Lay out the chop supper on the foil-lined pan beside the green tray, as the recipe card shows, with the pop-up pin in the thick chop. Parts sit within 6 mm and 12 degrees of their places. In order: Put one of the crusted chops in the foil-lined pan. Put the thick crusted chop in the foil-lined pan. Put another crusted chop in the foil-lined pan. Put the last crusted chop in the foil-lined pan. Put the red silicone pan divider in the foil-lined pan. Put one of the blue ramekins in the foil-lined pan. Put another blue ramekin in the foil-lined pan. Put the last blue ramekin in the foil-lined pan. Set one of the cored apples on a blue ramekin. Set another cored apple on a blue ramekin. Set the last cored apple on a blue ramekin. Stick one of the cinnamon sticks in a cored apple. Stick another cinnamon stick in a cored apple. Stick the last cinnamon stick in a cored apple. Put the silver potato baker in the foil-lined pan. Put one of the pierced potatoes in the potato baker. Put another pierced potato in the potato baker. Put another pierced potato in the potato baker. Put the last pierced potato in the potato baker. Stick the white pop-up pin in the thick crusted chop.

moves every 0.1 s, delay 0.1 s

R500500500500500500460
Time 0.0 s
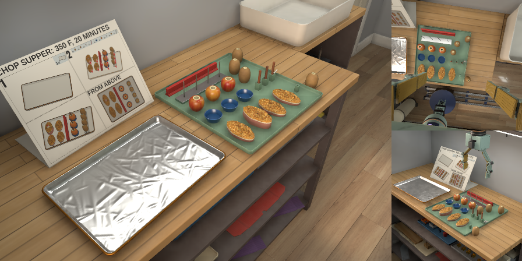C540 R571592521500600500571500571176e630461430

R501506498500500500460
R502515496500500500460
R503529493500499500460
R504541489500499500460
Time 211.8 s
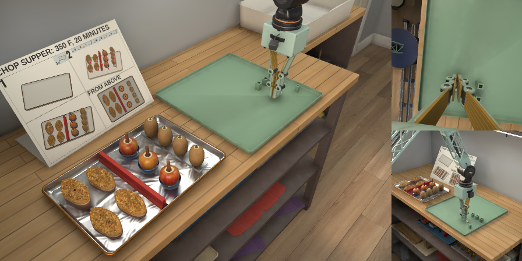C540 R568673505499600499430500571002e605488456

hold
hold
R500499500
R501494500499500501500
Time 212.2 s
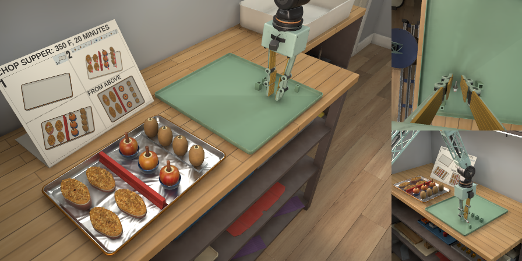C540 R568673505498600499430499571027e606488456

R501490501497500502500
R503490502493500505500
R504494504490500509500
R505496506488500512500
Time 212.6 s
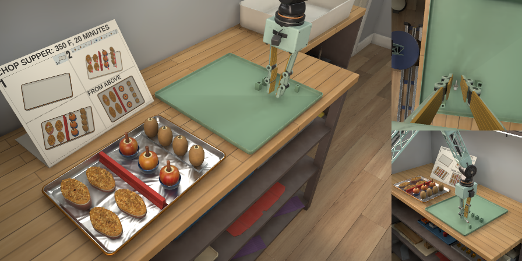C540 R568670506495600495430500571027e609487457

R505495506486500514500
R505496506485500515500
R505496506485500515500
R505495505486500515500
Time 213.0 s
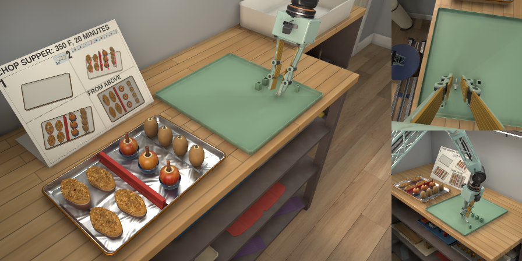C540 R570668508479595478430501571027e619491467

R504496505486500515500
R505497505485500515500
R505497505485501515500
R505497506486501515500
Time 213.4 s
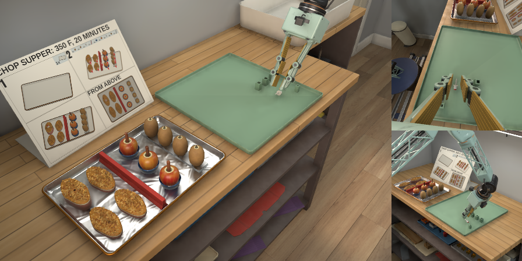C540 R572667510462584461429501571027e629499479

R504497504487501514500
R503499504489500512500
R502499503491500510500
R502499502493500507500
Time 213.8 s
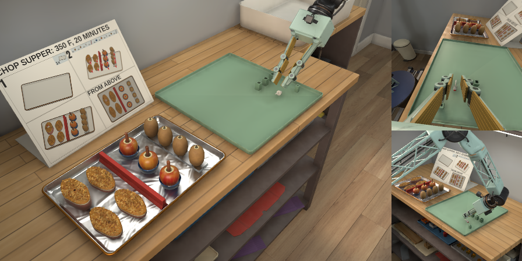C540 R574665512449569449429500571027e636510490

R502499501495501504500
hold
hold
R500500500500500501500
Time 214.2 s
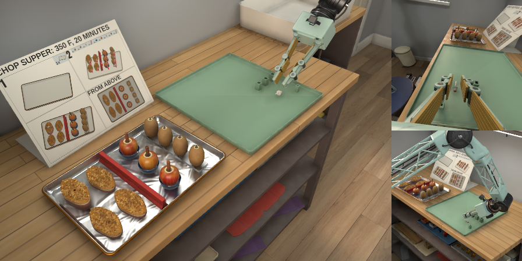C540 R575665512445562445430501571027e639515495

hold
R500500500
hold
hold
R500508500
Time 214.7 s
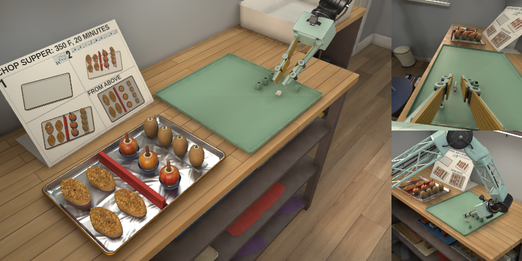C540 R575665512444561445430500571027e639515495

R500515500500499500500
R500519500
R500516500
R500512501
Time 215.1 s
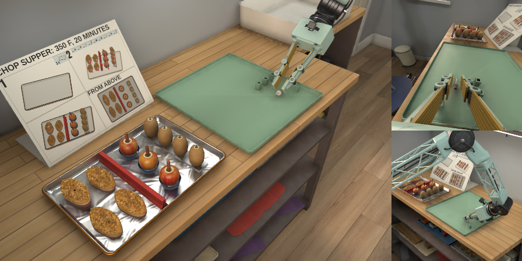C540 R575671512445561444429500570027e638519497

R500510501
R500506500
hold
hold
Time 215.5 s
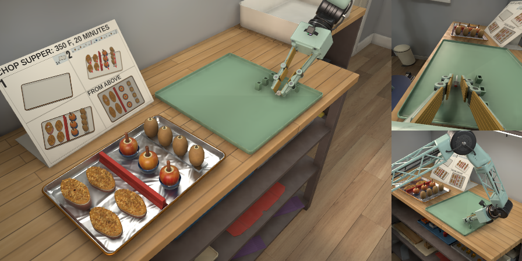C540 R574674512444561444429500570027e638522499

R500500500500500500483
hold
hold
hold
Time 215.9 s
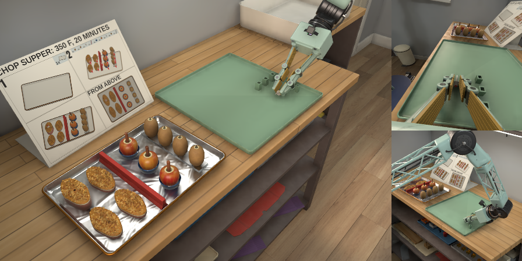C540 R574674512444561444429500570017e638522499

R500498500
R500490500500500500493
R501482500499502499500
R502483500493508492500
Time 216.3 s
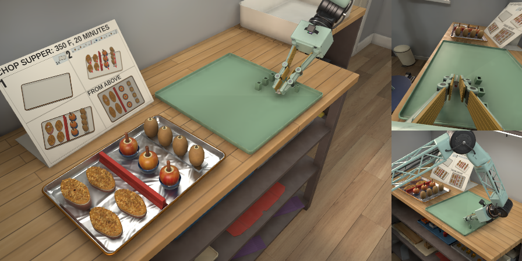C540 R574671512444561444429500571016e638521498

R502488501487515486500
R503492502482519482500
R506493502481520482500
R507495503480521481500
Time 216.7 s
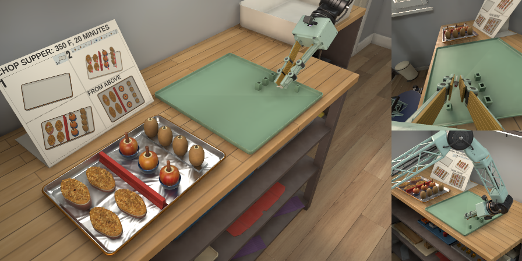C540 R576666512444562445449528582016e639516496

R508495503480521481500
R508495503481521481500
R508495503481521481500
R508496503481521481500
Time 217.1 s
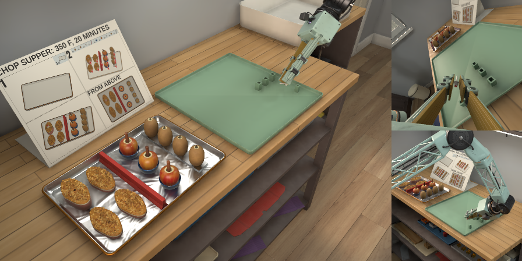C540 R579664514444561444487560579016e642515496

R508497504480521481500
R508497504480521481500
R508497504480521480500
R508497503481521480500
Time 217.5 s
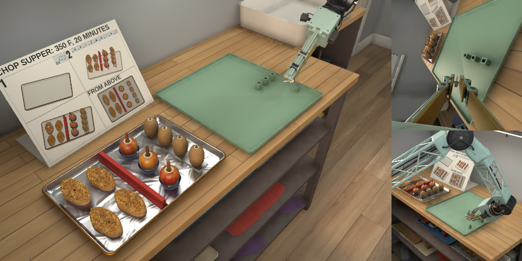C540 R582663515444561444528578557016e644515496

R508497503481521481500
R509497503481521481500
R509497503480521481500
R509498503480521481500
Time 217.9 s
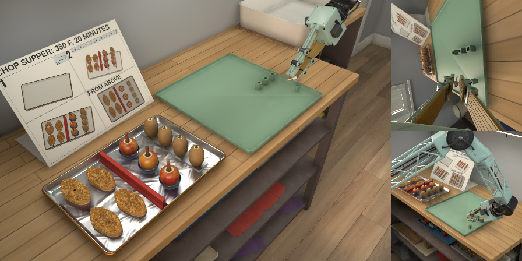C540 R586662517443561445562576520016e647514496

R509498503480521481500
R509499504480521480500
R508499504480521480500
R508500503480521481500
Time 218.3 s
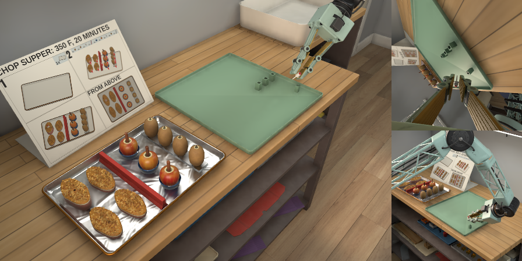C540 R590661518443561444581555478016e650514497

R508500503481521481500
R508501503481520481500
R507503503482519482500
R505505502484515485500
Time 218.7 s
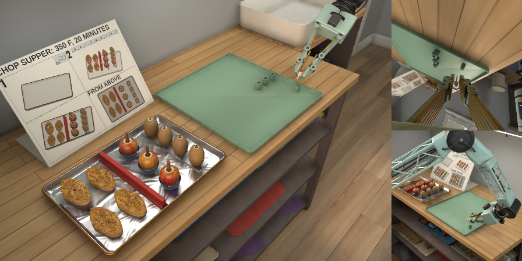C540 R593661519443560444579521443016e652515497

R503506501487512488500
R501508501492507493500
R500509500497503497500
R500507500
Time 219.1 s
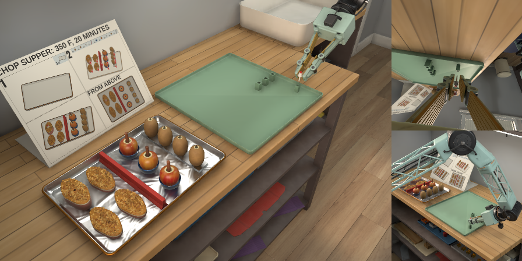C540 R594664520444559443571500430016e653518499

hold
hold
hold
hold
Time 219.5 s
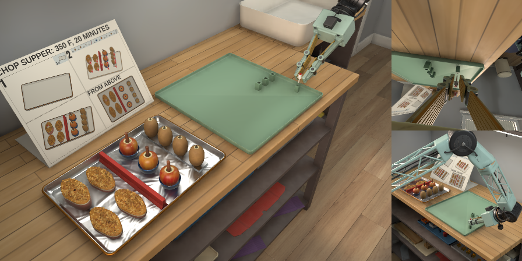C540 R594665520443560443571500429016e653519500

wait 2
R500502500
R500505500
R500506500
R500506500500501500500
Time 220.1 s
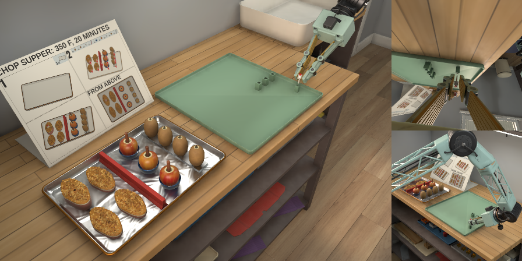C540 R594666520444560443571500430016e653519500

R500505500
R500505499
hold
hold
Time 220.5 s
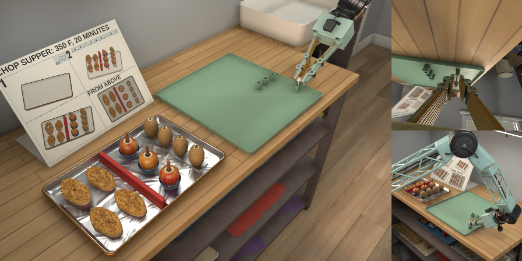C540 R594668520443560443570500429016e653521501

hold
R500503501
R500506500
R500508500
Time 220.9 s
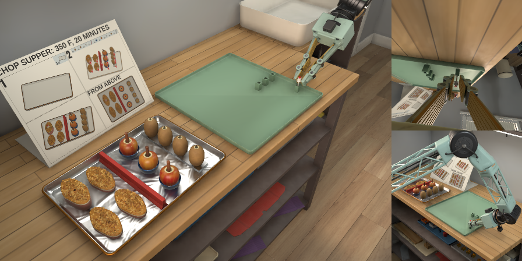C540 R594669520443560444570500429016e653521501

R500508500
R500507500
R500506500
hold
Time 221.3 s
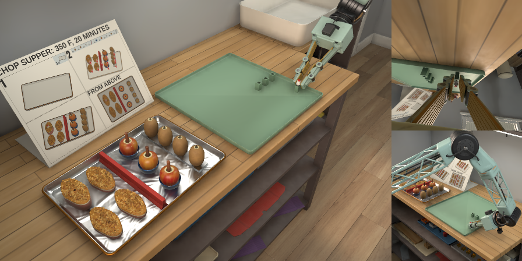C540 R594672520443560443571500429016e652523503

R500501500
R500500500
hold
R500500500500500500513
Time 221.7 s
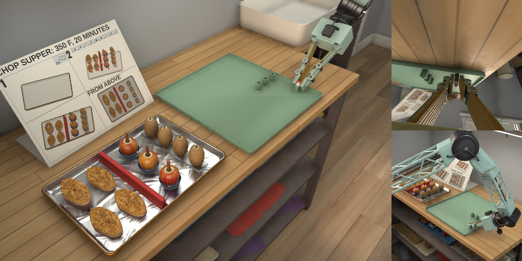C540 R594673520443560444570500429016e652524503

hold
hold
hold
R500498500
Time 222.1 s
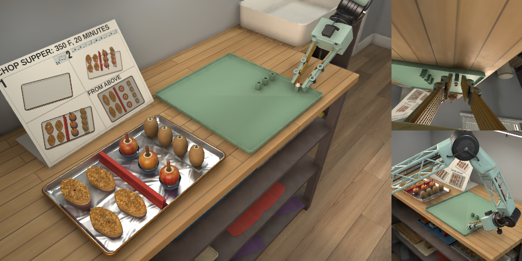C540 R594673519443560444570500429030e652524503

R500490500
R500481500500500499500
R499477500504500496500
R498481499507499493500
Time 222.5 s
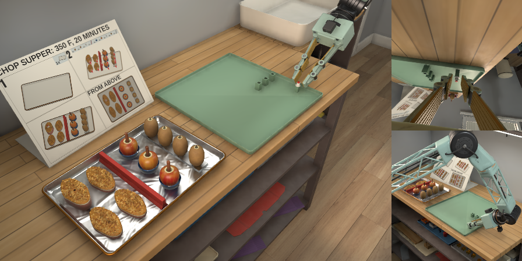C540 R594668520443561444570500429030e653521501

R498487497511499489500
R498493498513500486500
R497495497515500485500
R497496498515499485500
